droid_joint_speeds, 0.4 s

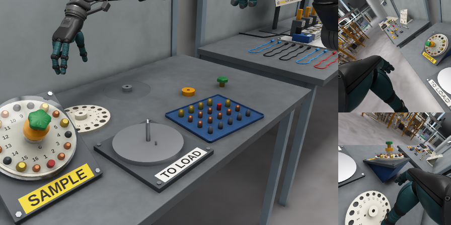R joints 15 46 -10 82 61 -57 -24, 573 -442 197, 0 0 -100, 93 36 0, 96, tips 15 -12 123, 23 106 124, 6 106 125, -10 41 74. L joints 27 -7 -20 122 -11 -115 15, 499 94 436, 0 0 -100, -100 0 0, 96, tips 15 12 123, 21 -106 124, 4 -106 125, -13 -107 122. Torso joints 562. Base. Camera 1038 378 507, -65 -60 -47, -68 73 1

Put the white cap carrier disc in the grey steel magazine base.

[-0.01, -0.03, -0.02, -0.05, 0.00, 0.04, -0.04, 0.13, 0.000, 0.029, 0.002, 0.000, -0.038, 0.003, 0.000, -0.030, 0.000, 0.001, -0.002, -0.009, 0.00, 0.00, 0.00, 0.00, 0.00, 0.00, 0.00, 0.00, 0.000, 0.000, 0.000, 0.000, 0.000, 0.000, 0.000, 0.000, 0.000, 0.000, 0.000, 0.000, 0.000, 0.000, 0.000, 0.000]
